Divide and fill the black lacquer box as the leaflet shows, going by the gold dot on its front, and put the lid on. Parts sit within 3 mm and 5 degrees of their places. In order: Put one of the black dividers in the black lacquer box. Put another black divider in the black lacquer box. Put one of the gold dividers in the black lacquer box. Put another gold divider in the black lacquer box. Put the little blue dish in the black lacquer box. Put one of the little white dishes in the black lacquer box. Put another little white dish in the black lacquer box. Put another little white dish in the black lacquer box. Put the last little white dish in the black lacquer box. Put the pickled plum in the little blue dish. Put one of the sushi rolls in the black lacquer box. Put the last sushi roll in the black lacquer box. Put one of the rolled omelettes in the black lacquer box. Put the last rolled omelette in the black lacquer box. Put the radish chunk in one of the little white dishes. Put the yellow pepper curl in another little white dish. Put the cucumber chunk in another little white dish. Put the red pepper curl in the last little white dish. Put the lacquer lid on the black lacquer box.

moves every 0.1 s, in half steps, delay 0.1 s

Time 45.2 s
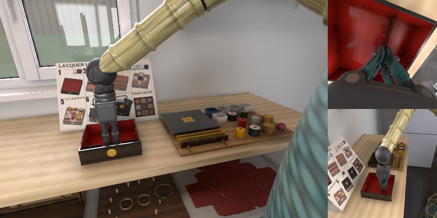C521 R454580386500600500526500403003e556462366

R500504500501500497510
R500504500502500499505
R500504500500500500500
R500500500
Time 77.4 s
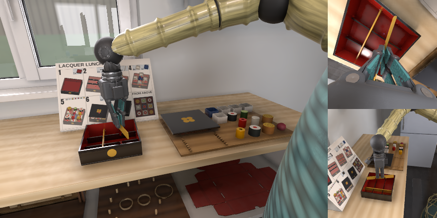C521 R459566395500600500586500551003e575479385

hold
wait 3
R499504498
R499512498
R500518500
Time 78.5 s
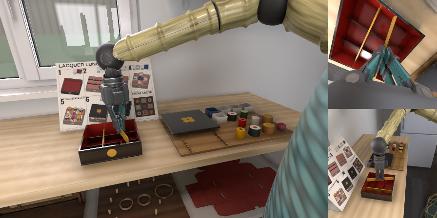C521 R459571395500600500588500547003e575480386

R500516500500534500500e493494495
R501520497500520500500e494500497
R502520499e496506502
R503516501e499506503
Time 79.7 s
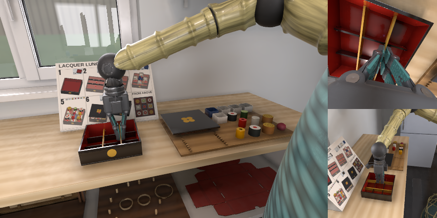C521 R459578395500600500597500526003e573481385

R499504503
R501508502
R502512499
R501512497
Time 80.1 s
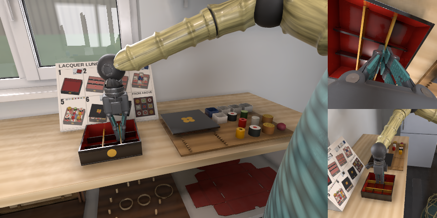C521 R459579395500600500597500526003e572482386

R499508498
R500504500
hold
hold
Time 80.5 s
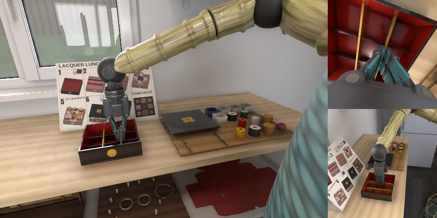C521 R459580395500600500597500526003e572482386

R500502500500500500510
R500502500500500500505
hold
hold
hold
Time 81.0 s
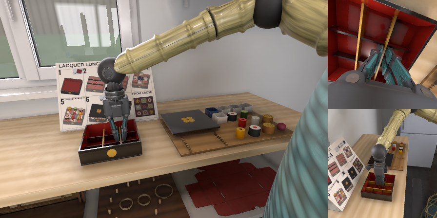C521 R459581395500600500597500526011e572482386

hold
R500478500e504494500
R500452500e509482495
R504430503e513470491
R510424506500504500500e519466490
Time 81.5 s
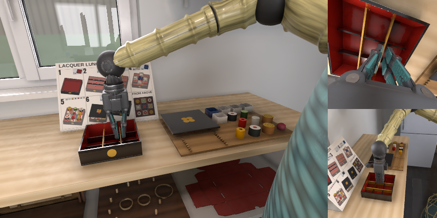C521 R459572395500600500597500526011e574478385

R529444516499514498500e534470495
R551470527499526498540e546474500
R568488538500534500540e558474503
R575498542500536500540e564478504
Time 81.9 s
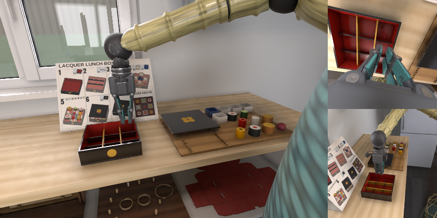C521 R470563401500600500600500508032e584472384

R577500542500536500525e564482504
R577500542500536500500e563484503
R578500544499536498500e562484501
R578500544499536498500e558484498
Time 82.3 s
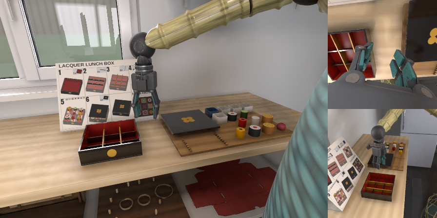C521 R485563409499600500599501484057e595469385

R578500544500538500500e559484496
R577500542500538500500e559488496
R577498542499536498500e554488496
R576500543499536498500e553488492
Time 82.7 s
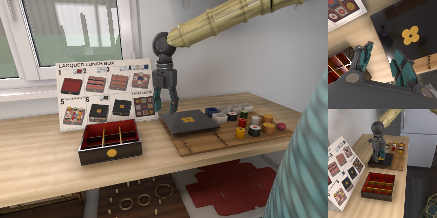C521 R502563419499600500590501456057e609466384

R576500543502536499500e553490492
R577500542502536499500e553492492
R578498544500536500500e549490490
R578500544499536498500e547492491
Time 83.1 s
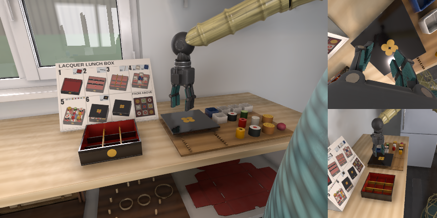C521 R520564429499600500574501433057e621463382

R582500547499534498500e550496491
R587502548500532500500e553500492
R588506550500532500500e552502490
R584508546502534499500e544502492
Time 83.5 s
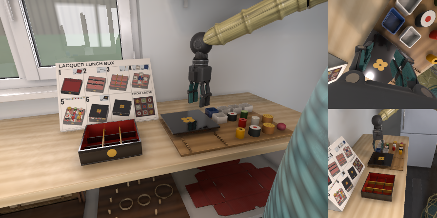C521 R541564441499600500551500414057e635463380

R568512538501536497500e531502495
R552514529501534497500
R533518519500524500500
R517518511500514500500
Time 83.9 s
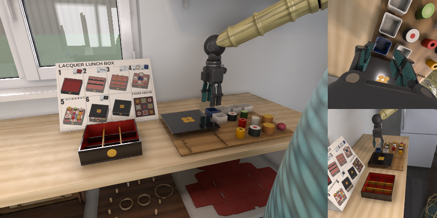C521 R553567447500600500531500405057e640463379

R506512503
R500504500502502499500
hold
hold
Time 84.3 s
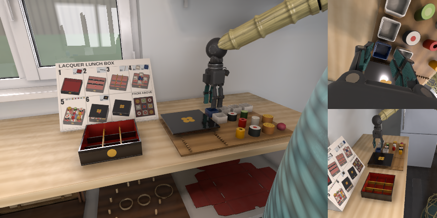C521 R554569448500600500526500404057e640463379

hold
hold
hold
R500514500500502500500
R498530501e497516511
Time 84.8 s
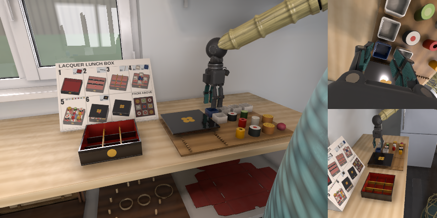C521 R554569448500600501526501404057e640463379

R498534501
R500526500
R499514498
hold
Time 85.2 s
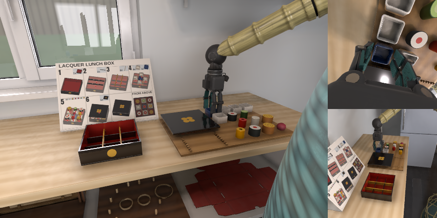C521 R554576448500600500526500403057e639466381

hold
R500498500500500500488
hold
hold
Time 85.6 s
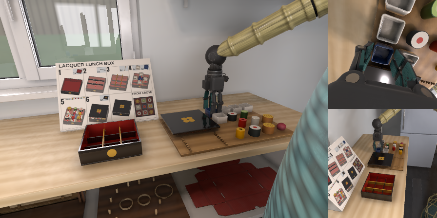C521 R554576448500600500526500403052e639466381

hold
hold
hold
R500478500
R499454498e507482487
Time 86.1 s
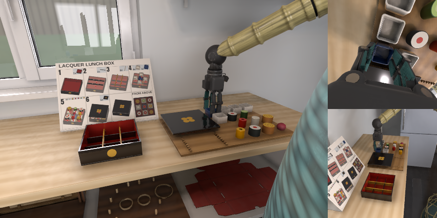C521 R554575448500600500526500403048e639465381

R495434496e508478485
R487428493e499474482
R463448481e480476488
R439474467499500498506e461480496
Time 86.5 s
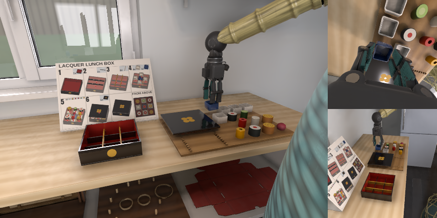C521 R552562447500600501525501403049e640461378

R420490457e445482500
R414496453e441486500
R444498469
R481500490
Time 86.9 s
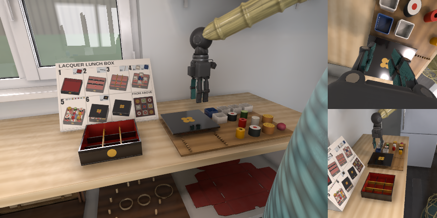C521 R534559437501600500526500403045e628457377

hold
R502500499500500500512
R508504502
R522510511
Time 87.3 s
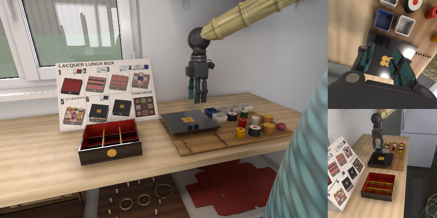C521 R534560437501600500526500403056e627457377

R541520521
R554528528e540522508
R556530529499500503500
R556528529
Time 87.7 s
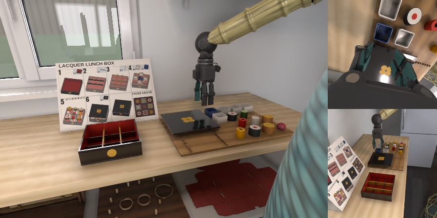C521 R544565442500600500526500403057e633459378

R546522523
R530516513
R515508508
hold
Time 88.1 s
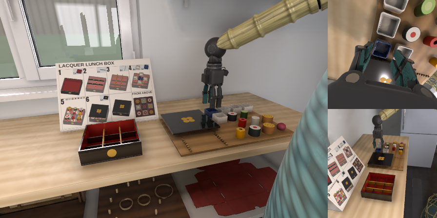C521 R553569447500600500526500403057e639463379

hold
hold
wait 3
R498516501e500512509
R499530503500502500500e498518513
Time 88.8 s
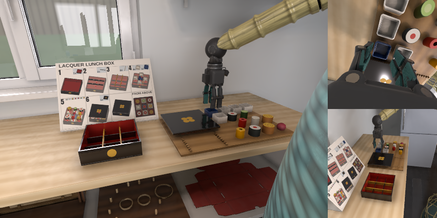C521 R553569447500600500526500403057e640464379

R499534503e497516511
R500526500
hold
R500502500
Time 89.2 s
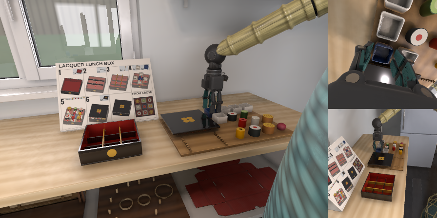C521 R553576447500600500525500403057e639466381

hold
R500500500500500500488
hold
hold
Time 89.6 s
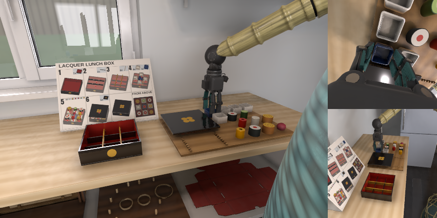C521 R553576448500600500525500403049e639466381

hold
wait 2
R497478499
R497454499
R494434497e505476484
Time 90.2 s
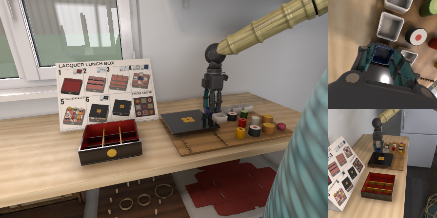C521 R553571448500600500525500403048e639464380

R486428491e502474483
R465448482e482476487
R440472469e461482496
R420490457e447484499
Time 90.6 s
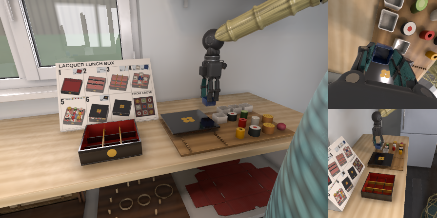C521 R548561444500600500525500403048e638460377

R411496453e439484501
R409498449e435488501
R409498449e436488498
R410498451e434492499
